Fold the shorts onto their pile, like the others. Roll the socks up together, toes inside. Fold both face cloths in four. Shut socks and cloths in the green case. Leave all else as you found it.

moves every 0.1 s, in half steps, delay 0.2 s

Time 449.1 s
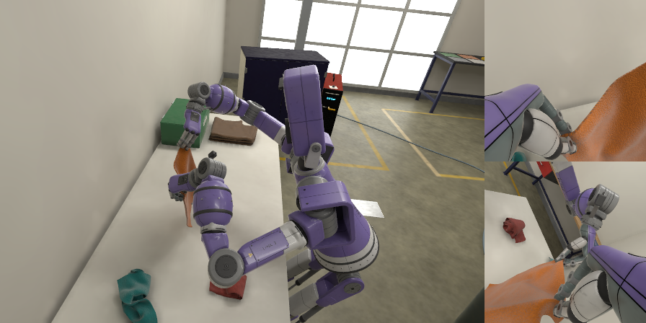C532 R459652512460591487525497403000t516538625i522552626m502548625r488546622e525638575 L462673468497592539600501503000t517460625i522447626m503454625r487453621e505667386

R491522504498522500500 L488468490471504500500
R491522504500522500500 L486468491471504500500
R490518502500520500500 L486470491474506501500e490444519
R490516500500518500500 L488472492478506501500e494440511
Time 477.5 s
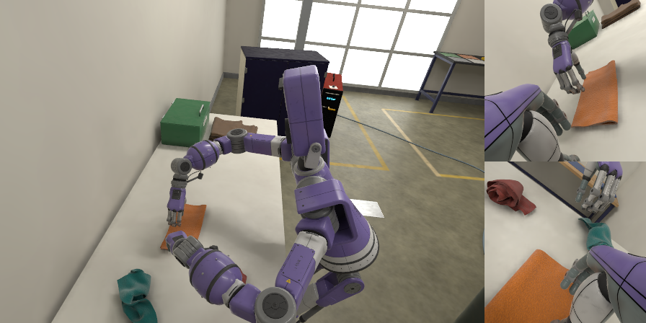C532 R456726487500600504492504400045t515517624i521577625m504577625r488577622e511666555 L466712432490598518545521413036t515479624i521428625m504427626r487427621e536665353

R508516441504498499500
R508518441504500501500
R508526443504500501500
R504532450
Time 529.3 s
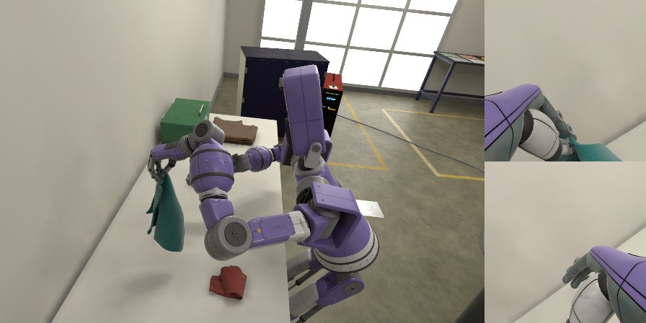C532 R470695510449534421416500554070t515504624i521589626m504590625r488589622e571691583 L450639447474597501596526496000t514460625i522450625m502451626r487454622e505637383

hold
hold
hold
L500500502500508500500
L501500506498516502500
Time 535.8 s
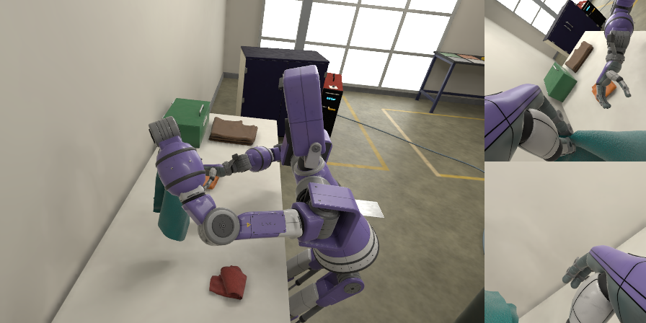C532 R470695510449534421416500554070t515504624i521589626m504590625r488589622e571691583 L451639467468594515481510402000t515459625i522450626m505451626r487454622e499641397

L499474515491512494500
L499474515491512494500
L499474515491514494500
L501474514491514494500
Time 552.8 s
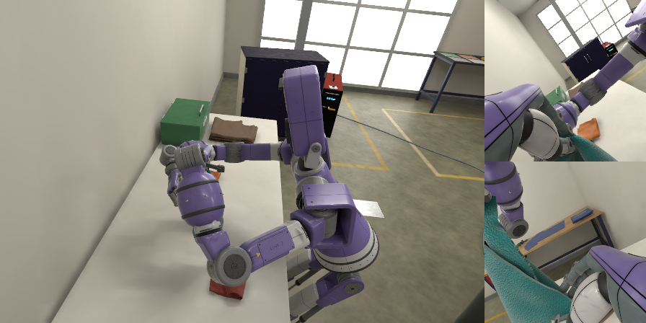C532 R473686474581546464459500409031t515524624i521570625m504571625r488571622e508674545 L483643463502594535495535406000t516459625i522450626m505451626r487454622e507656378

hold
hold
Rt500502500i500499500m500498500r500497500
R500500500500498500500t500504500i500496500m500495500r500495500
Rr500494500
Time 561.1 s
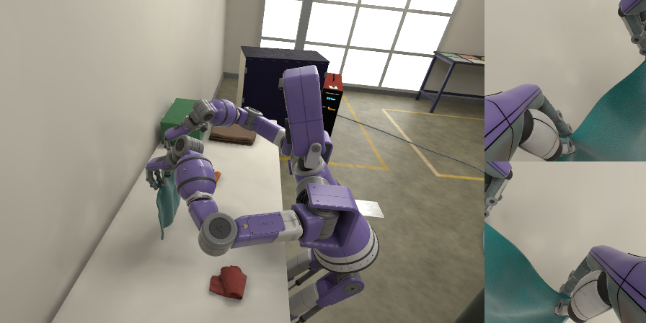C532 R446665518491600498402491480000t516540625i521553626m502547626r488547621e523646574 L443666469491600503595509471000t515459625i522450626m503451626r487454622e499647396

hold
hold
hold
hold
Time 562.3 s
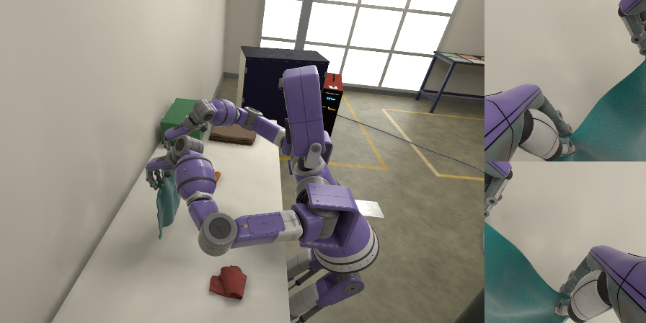C532 R446665518491600498402491480000t516540625i521553626m502547626r488547621e523646574 L443666469491600503595509471000t515459625i522450626m503451626r487454622e499647396

R486506503 L486506501500498500500e499494504
R478510505 L477510499
R473512506500502500500 L471510498500498500500
R469514507 L469514498500498500500
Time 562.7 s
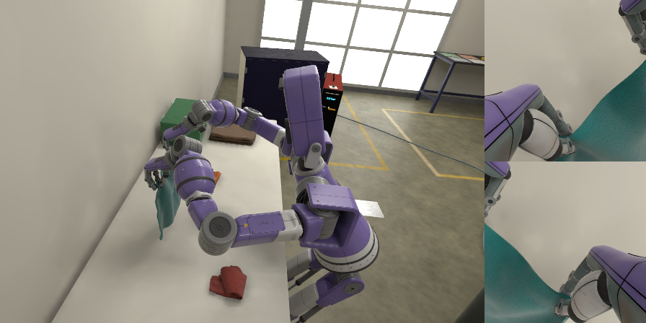C532 R444666518491600498402491481000t516540625i521553626m502547626r488547621e523646573 L441666469491600502596509472000t515459625i522450626m503451626r487454622e498647396

R469514507500502500500 L469514500500498500500
R468514505500502500500 L469514500500498500500
R470512504 L469512500
R474512503500502502500 L473510500500498500500
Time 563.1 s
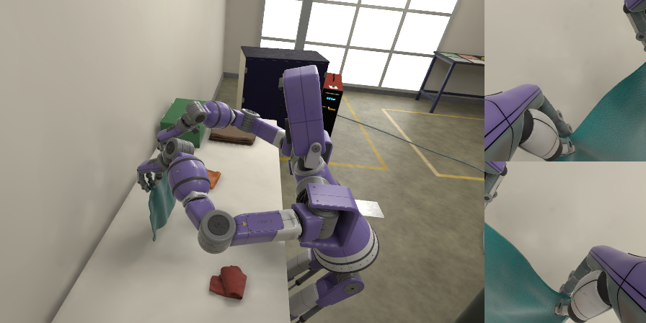C532 R437669519492600498402492482000t516540625i521553626m502547626r488547621e520647571 L435669469492600502596509473000t515459625i522450626m503451626r487454622e498648398

R477510505 L477510499
R483508506500502500500 L482508500500498502500
R488504502500502500500 L488506501500498502500
R494502501 L494502501
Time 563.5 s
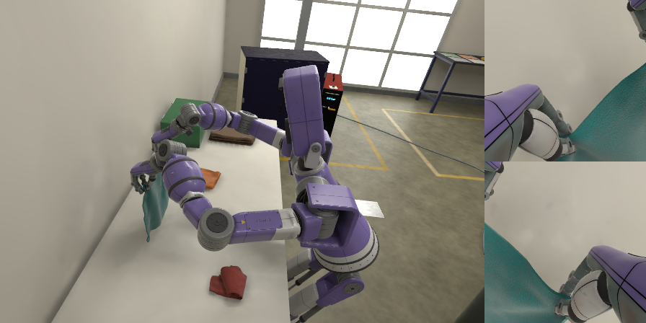C532 R432671520491600498402491483000t516540625i521553626m502547626r488547621e518648568 L430671469492600502596508474000t515459625i522450626m503451626r487454622e497649401

hold
hold
hold
hold
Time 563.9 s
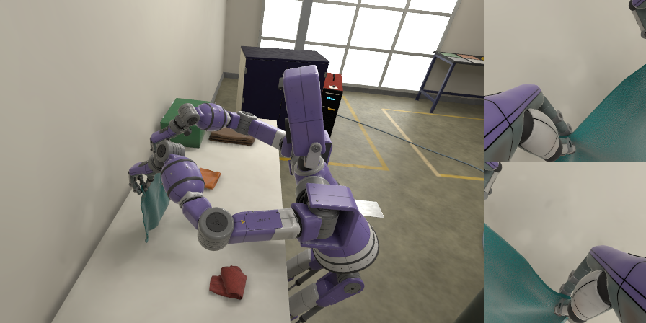C532 R431672521492600499402491484000t516540625i521553626m502547626r488547621e517648567 L428672469491600502596509475000t515459625i522450626m503451626r487454622e497649402

hold
hold
hold
hold
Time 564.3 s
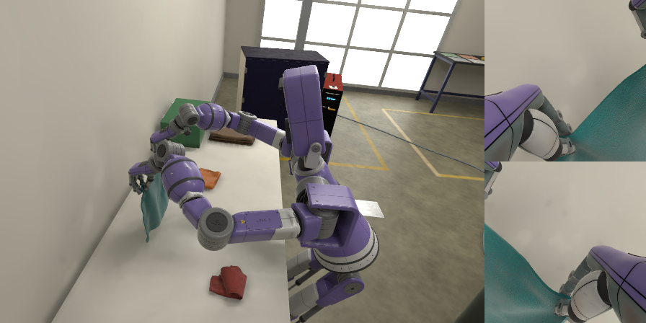C532 R431672521491600499402491484000t516540625i521553626m502547626r488547621e517648567 L428672469491600502596509475000t515459625i522450626m503451626r487454622e497649402

hold
hold
hold
hold
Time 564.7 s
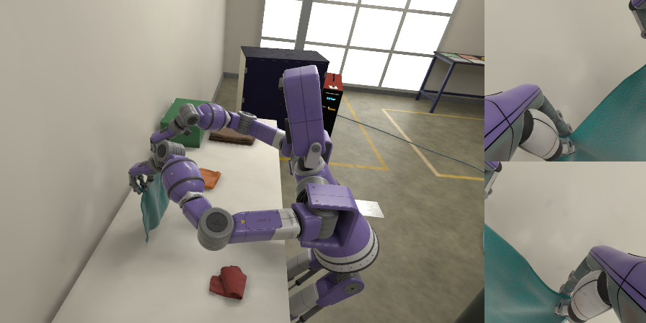C532 R431672521491600499402491484000t516540625i521553626m502547626r488547621e517648567 L428672469491600502596509475000t515459625i522450626m503451626r487454622e497649402

hold
hold
hold
hold
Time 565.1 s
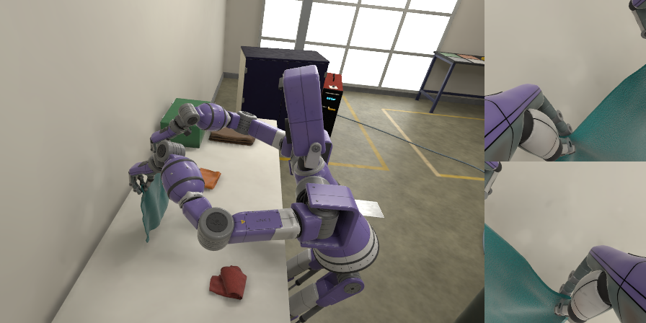C532 R431672521491600499402491484000t516540625i521553626m502547626r488547621e517648567 L428672469491600502596509475000t515459625i522450626m503451626r487454622e497649402

L500502500
R502510500500500502500 L503512497500500502500
R506524501499500504500 L507524496501500504500
R517536503500500508500 L518534496502500508500
R529536502498500511500e534516536 L528536496502500510500
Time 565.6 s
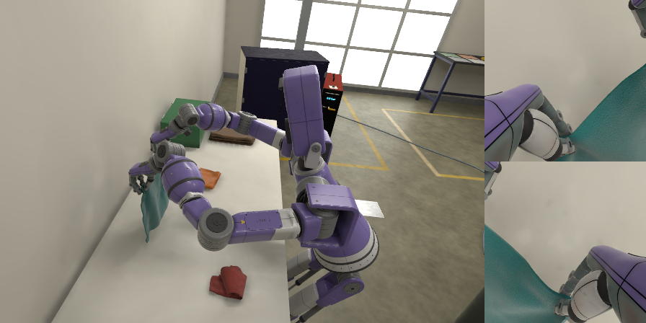C532 R431672521491600499402491484000t516540625i521553626m502547626r488547621e518649568 L429673469491600502596509475000t515459625i522450626m503451626r487454622e497650401

R541528501499500513500e541514538 L542528495504500511500e514522458
R551518499497500513500 L550518495504500511500
R556512496496500511500 L554510497502500512500
R556512496498500509500 L555512499502500510500
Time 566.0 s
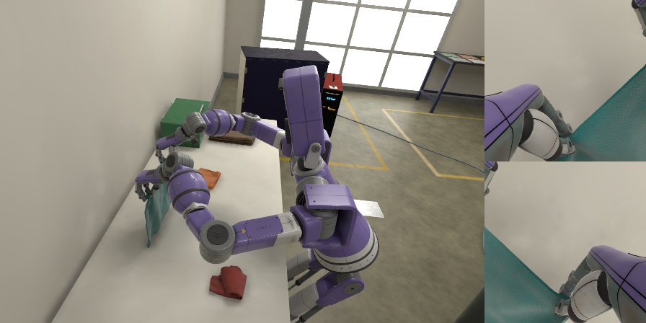C532 R436679521484599498403484484000t516540625i521553626m502547626r488547621e524652574 L434680468484599504595516475000t515459625i522450626m503451626r487454622e499655395

R551516497499500506500 L553516497
R551520497 L550520495500500502500
R547524498 L546524496
R547526498 L547528498500500500500e509512486
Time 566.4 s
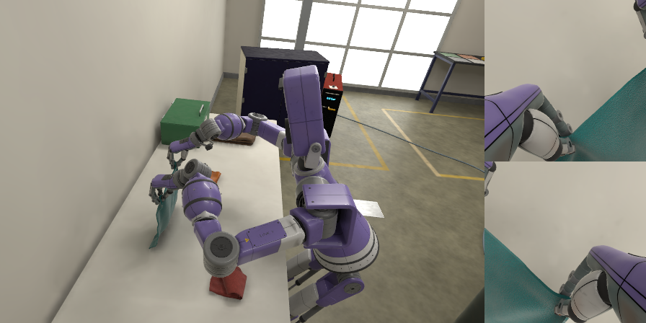C532 R447682520476597496404476484000t516540625i521553626m502547626r488547621e532655581 L445682468477597506594524475000t515459625i522450626m503451626r487454622e502659388

R544530497 L545530499e509512486
R544530497 L543530499e508514490
R542534497501500496500 L542532497499500494500e507514492
R540534498502500489500 L540534498498500490500
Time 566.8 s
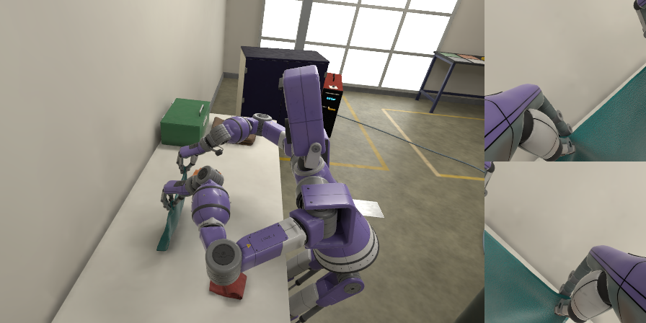C532 R457687520476597496404476484000t516540625i521553626m502547626r488547621e538657585 L455687467476597506594525475000t515459625i522450626m503451626r487454622e504662385

R536536498501500487500 L536534498498500488500
R535536499501500487500 L536536498497500486500
R536538498501500487500 L536538498495500487500
R536536498501500485500 L536536498495500487500
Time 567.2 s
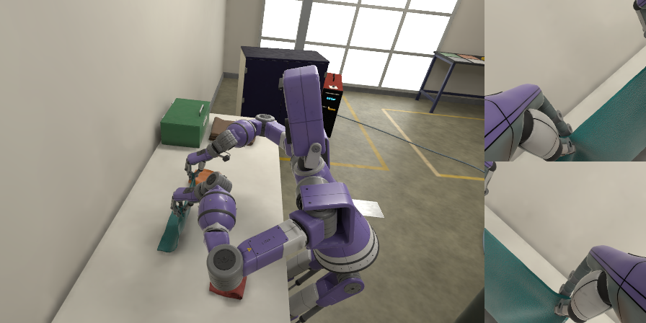C532 R466694519481598497403481484000t516540625i521553626m502547626r488547621e542658587 L463694467481598505595519475000t515459625i522450626m503451626r487454622e506665383

R536534496503500483500 L537534500495500485500
R538532496504500481500e498496500 L539532500496500480500
R538530496504500479500 L539530500495500478500
R536526498504500479500 L536528498493500479500
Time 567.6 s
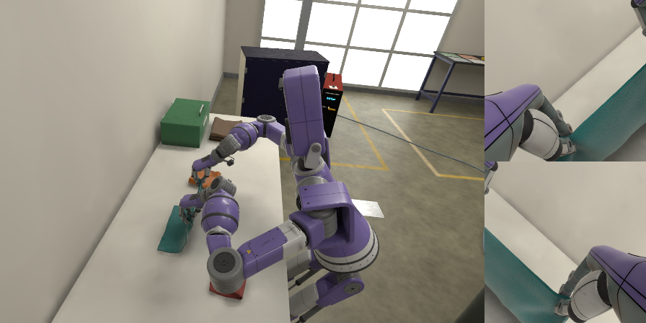C532 R474702519491600498402491484000t516540625i521553626m502547626r488547621e544660587 L471702466491600502596509475000t515459625i522450626m503451626r487454622e506668384

R530526498504500479500 L531526500493500479500e497500507
R522526497504500479500 L520526500494500481500
R510528498504500479500 L508526500496500480500
R502530500504500479500i498476488 L500530500495500478500
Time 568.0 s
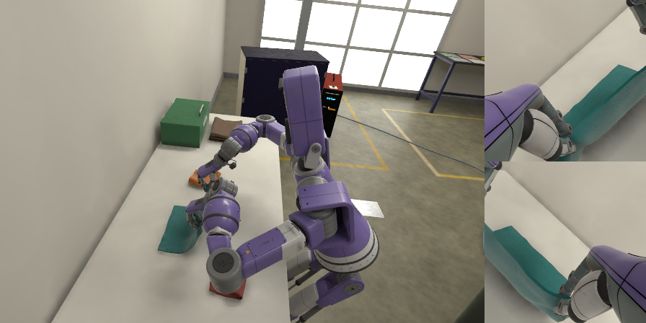C532 R482708519506600501401506484000t516541625i521553626m502547626r488547621e543659587 L479708466506600498596493474000t515459625i522449626m503451626r487454622e506670385

R494528501502500481500t504537480 L494526501493500479500
R490528500502500481500 L490528502494500481500
R485530499504500479500 L486530501494500481500
R482530500504500479500 L484532499496500480500
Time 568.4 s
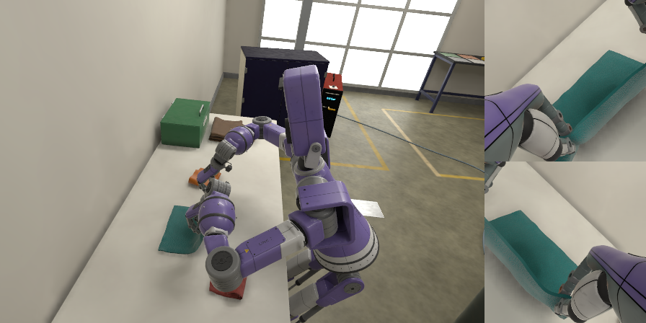C532 R483714518521598503403521484000t516541625i521553626m502547626r488547621e539661584 L481714466521598495594479475000t515459625i522449626m503451626r487454622e505671388

R474532501504500481500 L476532501496500480500
R467532501504500481500 L468532503496500480500
R465530501503500483500 L464530504495500485500
R465526501501500487500 L466526503495500487500
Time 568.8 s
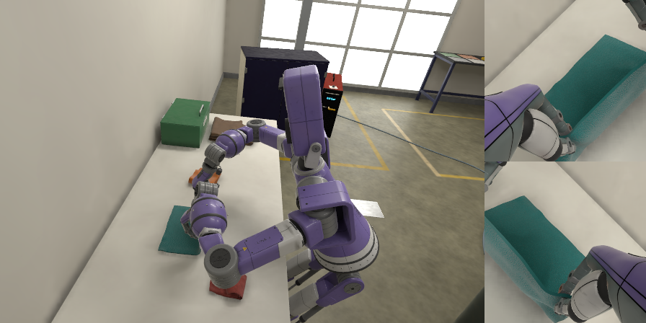C532 R480720519535593506408536485000t516541625i522553626m502547626r488547621e532663580 L478720466535593491590464476000t515459625i522449626m503451626r487454622e504673391

R474520501502500491500 L474518501496500491500
R482514500503500493500 L482512500499500494500
R490506500 L490506500
hold
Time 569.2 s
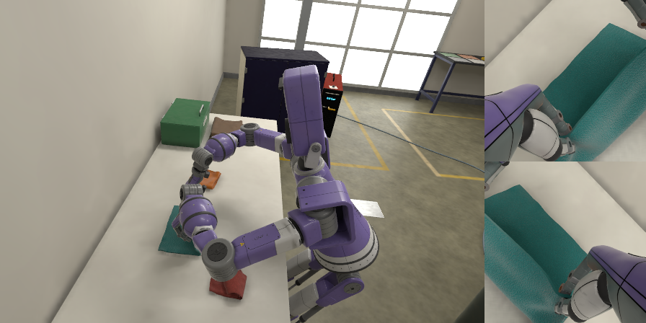C532 R474725519545589507412545486000t516541624i522553626m502547626r488547621e526666574 L471725466544589488586454477000t515459625i522449626m503451626r487454622e502674397

R500500502500500500500
hold
R500500500
hold
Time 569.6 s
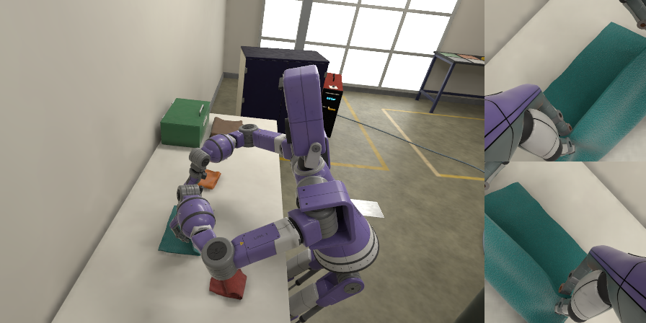C532 R472726519546588508413547486000t516541624i522553626m502547626r488547621e524666572 L470726467545588488585453477000t515459625i522449626m503451626r487454622e502674398

R494502501 L494504499500498498500
R486506503500500498500 L486508501
R476512503499500496500 L476512503499500496500
R467516501501502496500 L468516503499500494500
R464518502501502496500 L464516502499498494500
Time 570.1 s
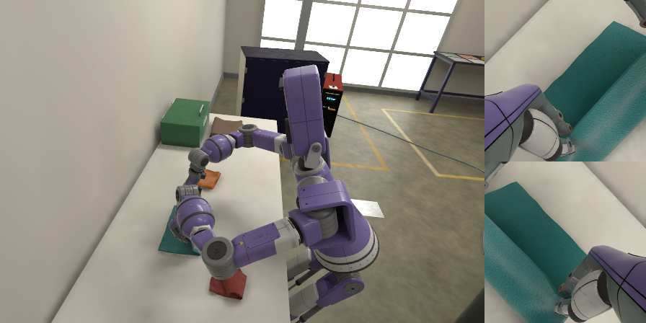C532 R470727519547588508413548486000t516541624i522553626m502547626r488547621e523667571 L468727467546588488585452478000t515459625i522449626m503451626r487454622e501674400

R462520502501502494500 L462516502499498496500
R462518504 L462518502497498497500
R462518504501502496500e473500469 L460518502497498497500
R462516504 L462516502499498496500e491492535
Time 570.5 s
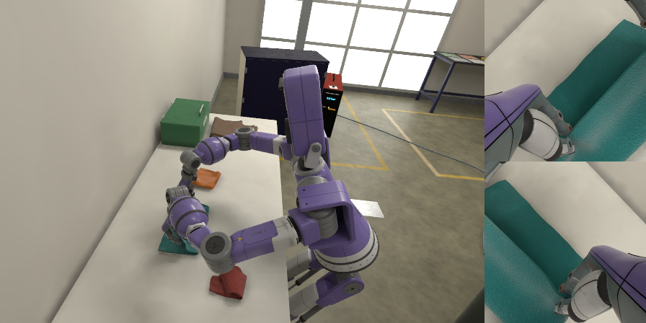C532 R464730520551586507415551487000t516541624i522553626m502547626r488547621e519668566 L462730467550586488583449479000t515459625i522449626m503451626r487454622e500675405

R460516502502502498500 L462516502
R459514500 L462516502500498498500
R461518500502502498500 L462518502
R464514504 L464512502
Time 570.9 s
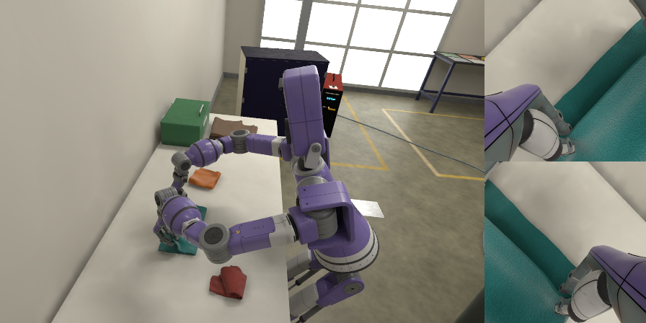C532 R456734520553584507416554488000t516542624i522553626m502547626r488547621e514668559 L454734467552584488582446480000t515459625i522449626m503451626r487454622e499673412

R468512503 L468510503
R474508501 L474508501
R482506500 L480506502
R488502501 L488504501
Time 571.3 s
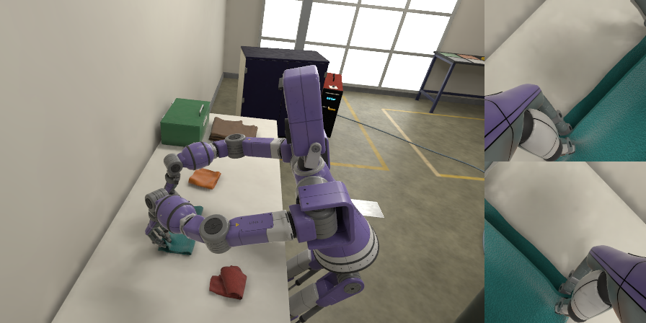C532 R448737521555584507417555489000t516542624i522553626m502547626r488547621e509670550 L446737468553584488582445481000t515459625i522449626m503451626r487454622e498673421

hold
R498500500
hold
hold
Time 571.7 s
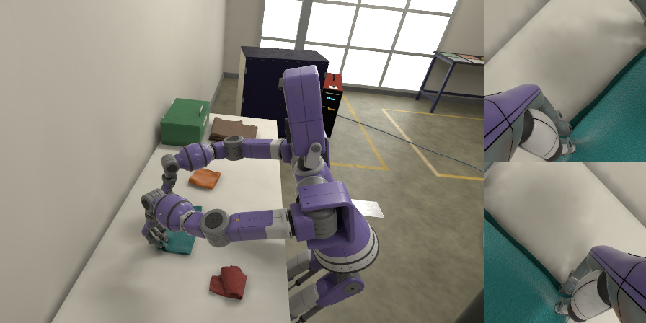C532 R446737521554584507417555489000t516542624i522553626m502547626r488547621e508670547 L443737468553584488582446481000t515459625i522449626m503451626r487454622e498672426

Rt503535481i497477489m503490494r500501501 Lt505465481i496523488m502512493r500499500
R502498502t501519490i498489494m502499497r499508501 Lt503480490i498510495m501502496r499492501
Rt499494499i499508499m501515500r499517501 L502500500t500505498i499491499m501488500r499485501
Rt499480500i499517499m501522500r500519500 Lt500520501i499481500m500479500r500479501
Rt499476501i500517499m501520500r501518500 L500498500t500523501i498482500m501480500r501486499
R500498500t499483501m501514500r501509499 L500498500t500516501i499486500m500487499r501492499
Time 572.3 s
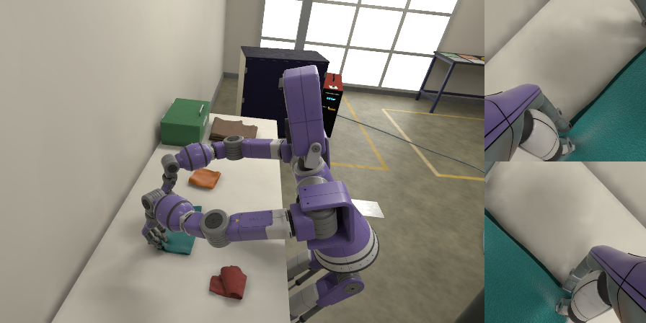C532 R446737521554584507417554489000t516542623i521557626m503550624r487555622e508670548 L443737468553584488582446481000t515458623i522446626m504447625r487446622e498672425

Rt499495500i500504500m500506500r500505500 Lt500505500i500495500m500496500r500494499
Rr500502500 Lm500499500r500495500
R502500500t500501500i500499500 L502500500t500499500r500497500
L502498500
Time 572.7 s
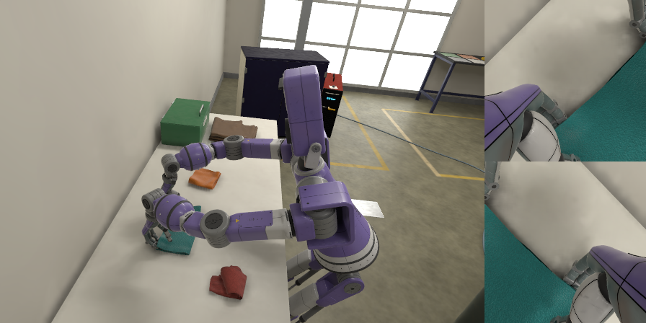C532 R446737521554584507417554489038t515520624i521573625m504573625r488572622e508670548 L444737468553584488582446481037t515480624i521427626m504427625r487430622e498672425

hold
R500498500
hold
R500498500 L500498502
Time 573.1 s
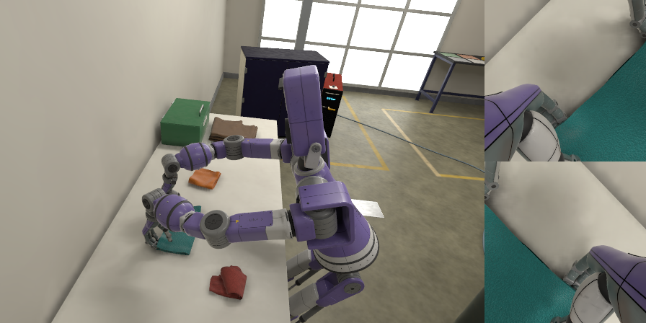C532 R446737521554584507417554489037t515521624i521573625m504573625r488573622e508670548 L444737468553584488582446481037t515479624i521427626m504427625r487427622e498672424

hold
hold
hold
R494500501499500504500 L494500499501500504500
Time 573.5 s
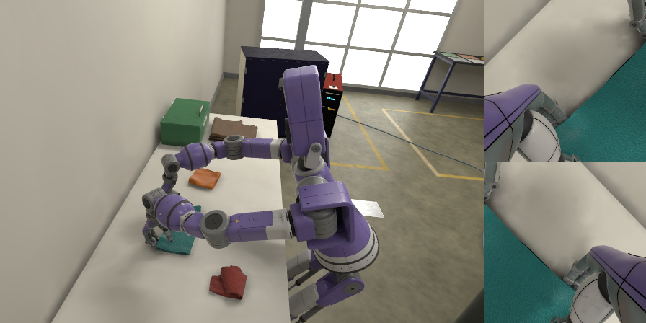C532 R446737521554584507417555489037t515521624i521573625m504573625r488573622e508670548 L444737468553584488582446481037t515479624i521427626m504427625r487427622e498672424

R488500501498500509500 L488500501502500508500
R484500501499500515500 L484500499503500514500
R482500500499500516500 L482500500504500518500
R482500502498500519500 L481500498504498518500
R482498502496500519500 L482498500504498518500
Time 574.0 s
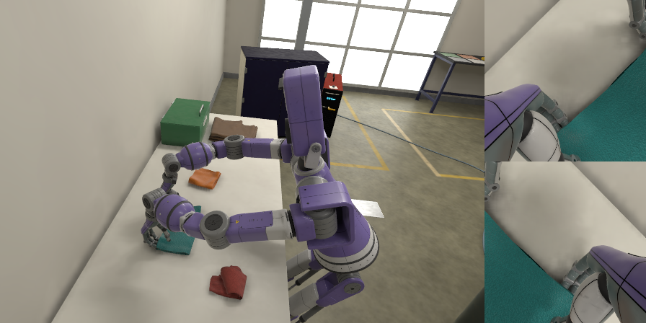C532 R444737521549587506414549489037t515521624i521573625m504573625r488573622e509670550 L441737468548587489585451480037t515479624i521427626m504427625r487427622e498672423

R484494503498500519500m500499500 L484492501504500520500
R488488501498500519500 L486486501504500520500
R494482499498500519500 L492482500506502519500
R498478500498498519500 L498478500506502517500e502492461
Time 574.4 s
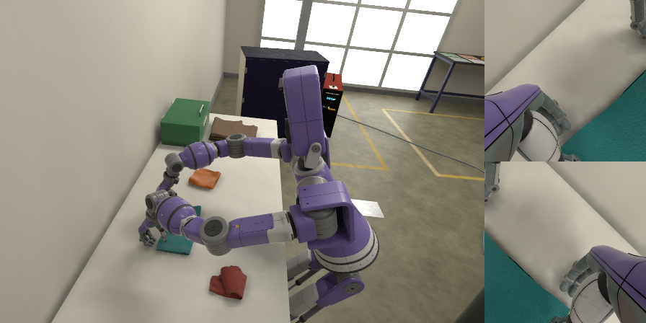C532 R440736521537593505408537488037t515521624i521573625m504573625r488573622e511670554 L437736468536593491591463480037t515479624i521427626m504427625r487427622e498673418

R502472500497496517500 L502472500505502515500
R502468500497496513500 L502468500503504514500
R502470502498498511500e511484524 L502470500502504510500
R502474500498498509500 L502474500502502508500
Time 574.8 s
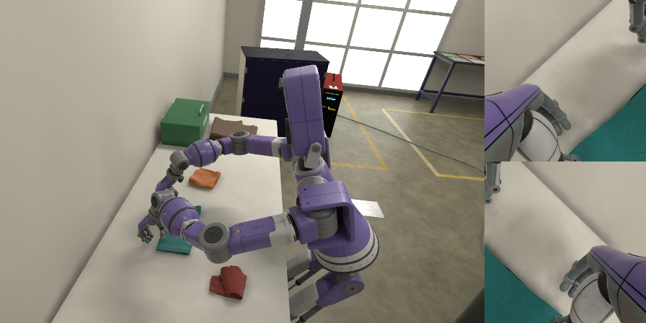C532 R438732521524597504404525486036t515521624i521573625m504572625r488573622e515669560 L436732468524597494594475478037t515479624i521427626m504427625r487427622e499672410

R500480500 L500480498501502506500
R500486500499498504500 L500486500
R500494500 L500494500
L500498500
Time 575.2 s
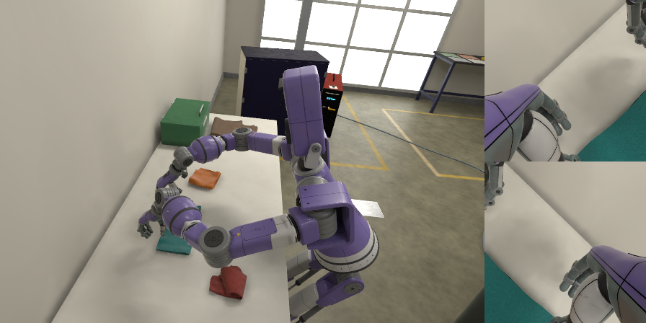C532 R439726521518598503403518485036t515521624i521573625m504572625r488573622e517667564 L436726468517598495595482475037t515479624i521427626m504427625r487427622e499671406

hold
hold
R505496493500492500500t500494500i500506500m500506500r500506500 L504494491503504503500
R509492486498484502500t500489500i500511500m500512500r500511500 L510484481504510507500
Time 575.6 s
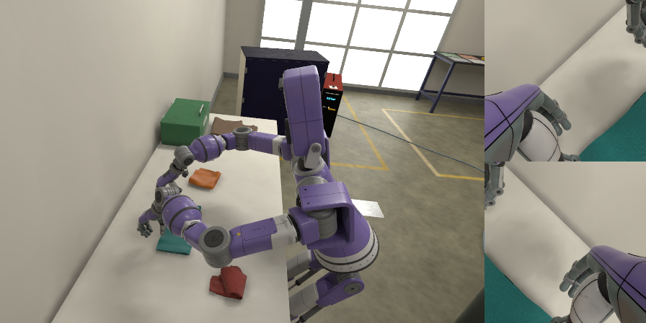C532 R438726521517599503403517484036t515521624i521573625m504572625r488573622e517667564 L436726468517598495595482475037t515479624i521427626m504427625r487427622e499671406

R511486477498476502500t500487500i500512500m500513500r500512500 L516478470504516509500
R515484472499470504500i500508500 L521472465504522509500
R516484468499468504500 L524472460506524511500
R516486468497466505500 L526474458506524511500
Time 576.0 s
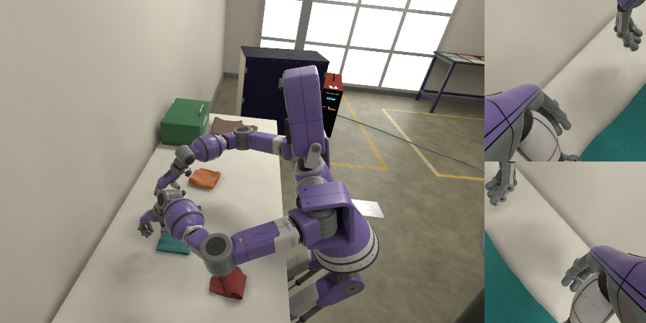C532 R440724518515599504405516471060t515510624i521584625m504584625r488585622e518667565 L438722464511599496593488467037t515479624i521427626m504427625r487427622e500670399

R517490466497466503500 L526478460504522511500
R516492468499468504500 L525480462504522509500e530488440
R515496466499466504500 L526484460506524509500
R515498466497466503500 L526486460508524507500
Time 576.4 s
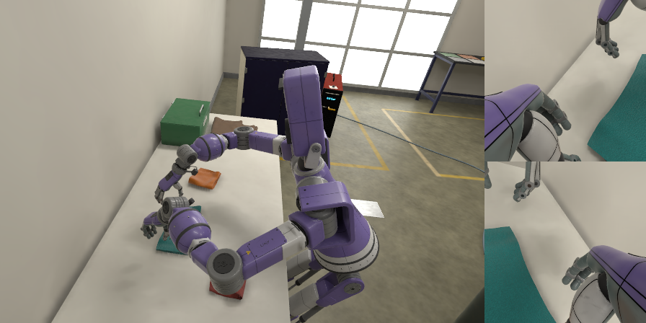C532 R444721511510599506415512449064t515507624i521586625m504586625r488586622e518667566 L443717456502600499587497451037t515479624i521427626m504427625r487427622e506670384

R517500464496466501500 L526488460508524507500
R515500464498466500500 L526488460508524507500
R515502464498468500500 L529490461507524505500
R514504462498468500500e488502484 L531490461507524505500
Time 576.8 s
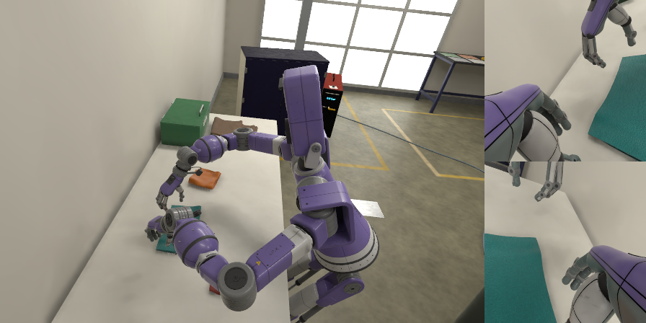C532 R447720504507600506430509429064t515507624i521586625m504586625r488586622e518667565 L449714447496600503577505437037t515479624i521427626m504427625r487427622e514668372

R516506462498466500500e488502484 L531490461508524507500
R516506462496466501500e488506482 L530494459507524505500
R516508460496466501500 L532496458507524505500
R514508460498466502500 L532494460508524507500
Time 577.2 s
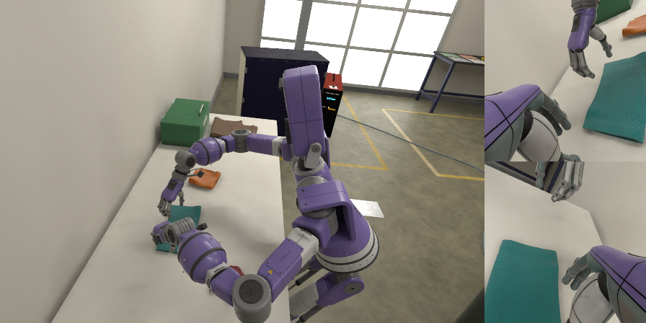C532 R450721496504600507449508414064t515507624i521586625m504586625r488586622e516668562 L455712439493599509564512424037t515479624i521427626m504427625r487427622e523667363

R514510462498470500500 L531496465507522505500
R512510469498474500500 L526498470507520505500
R508508478498480500500 L520500477505514503500
R506506482498486500500 L513500485502510502500
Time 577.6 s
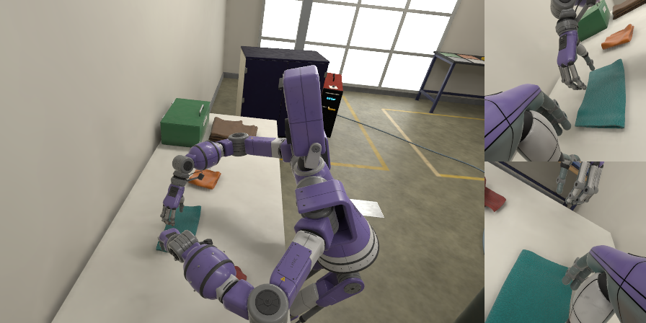C532 R453723488502600505469506405064t515507624i521586625m504586625r488586622e513670557 L461710432491598516551518416037t515479624i521427626m504427625r487427622e532665356

L507500492
R502502498500498500500 L502500498500502500500
hold
L500500500
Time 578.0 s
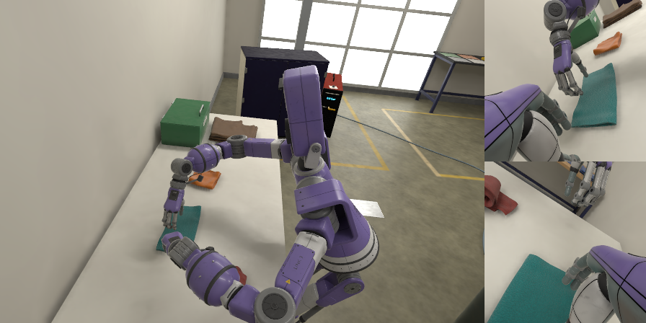C532 R454724485501600505478505403064t515507624i521586625m504586625r488586622e512672554 L464711429490598518545521413037t515479624i521427626m504427625r487427622e536665354

R499500496
R499502486500498500500
R500504473500494500500
R502508461500490500500
R502514453500488500500
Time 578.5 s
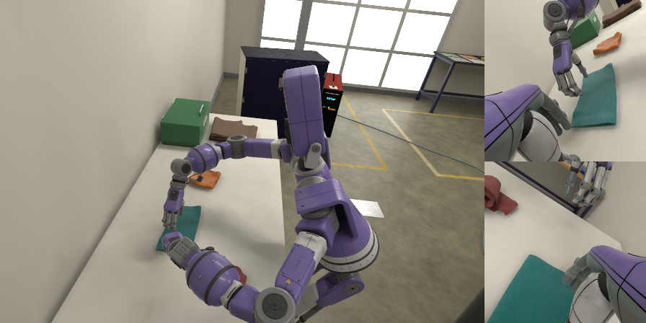C532 R454724484501600505478505402064t515507624i521586625m504586625r488586622e511672553 L464710429490598518545521413037t515479624i521427626m504427625r487427622e536665354

R503522448500486500500
R504528450500486500500
R503534456500488502500e489510459
R504538460500490502500e492512463
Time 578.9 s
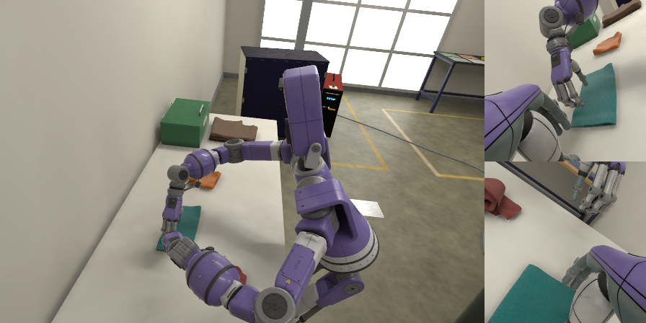C532 R455728473501600505488505401064t515507624i521586625m504586625r488586622e508675543 L464710429490598518545521413037t515479624i521427626m504427625r487427622e536665354

R502540473500492500500e496516470
R503540483e499518478
R501532494
R500522500
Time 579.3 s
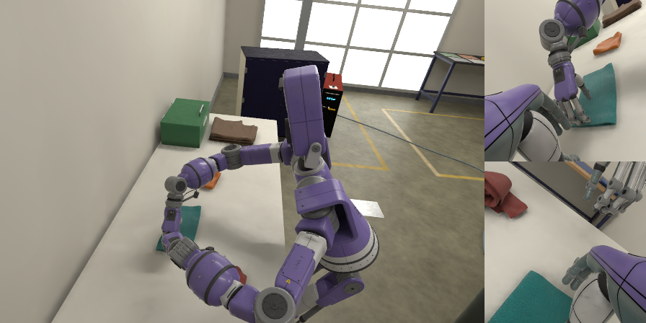C532 R455735467501600505494505400064t515507624i521586625m504586625r488586622e507677538 L464711429490598518545521413037t515479624i521427626m504427625r487427622e536665354

hold
hold
hold
R498502500
